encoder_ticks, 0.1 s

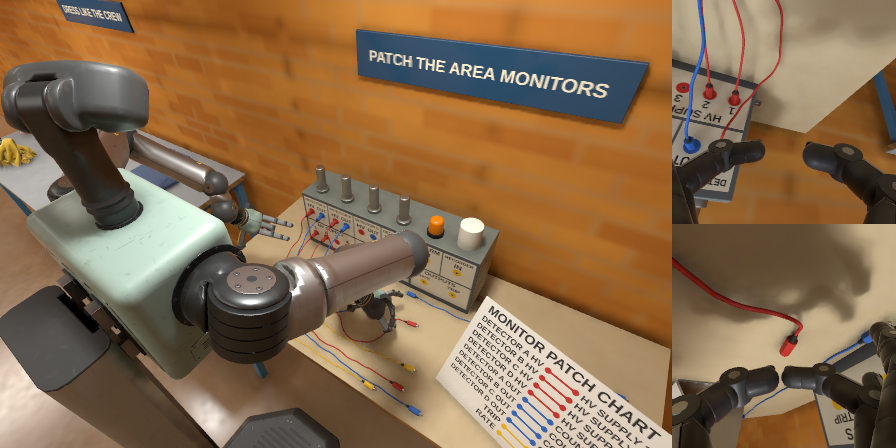R joints 70 16 -125 84 -70 -46 140, 508 -223 58, 39 -43 -81, 84 53 12, 1, tips 0 -13 128, 23 75 146, 0 6 129, -23 74 146. L joints 84 58 -119 126 -48 -56 70, 486 282 212, 56 12 -82, -27 96 -5, 27, tips 0 23 129, 23 -100 131, 0 -22 130, -23 -103 129. Torso joints 927. Base. Camera -71 -537 1071, 55 49 -68, 59 -80 -9
2843,2227,628,3003,1255,1526,3643,1,0,-13,128,23,75,146,0,6,129,-23,74,146,2999,2708,695,3482,1500,1413,2848,27,0,23,129,23,-100,131,0,-22,130,-23,-103,129,927,0,0,2048

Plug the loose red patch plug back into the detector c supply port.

2841,2232,623,2969,1292,1539,3601,29,0,-26,129,23,96,134,0,24,131,-23,93,136,2999,2708,695,3482,1501,1414,2847,27,0,24,129,23,-104,128,0,-22,131,-23,-103,129,927,0,0,2048
